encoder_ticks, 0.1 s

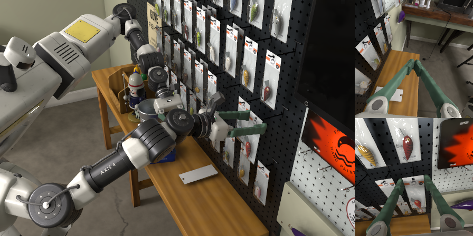R joints 120 -2 -48 60 -35 -25 -115, 888 164 482, 69 69 -22, 71 -71 0, 57. L joints -3 109 28 128 -9 -3 93, 631 276 283, 62 -61 -50, -70 -71 0, 0. Torso joints 221. Camera 989 -729 1093, -29 77 -56, 94 35 0
3419,2024,1500,2726,1645,1761,736,57,2017,3285,2371,3501,1941,2015,3111,0,221

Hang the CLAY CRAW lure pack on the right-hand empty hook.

3426,2013,1496,2699,1651,1774,728,54,2017,3285,2370,3501,1941,2016,3111,0,221
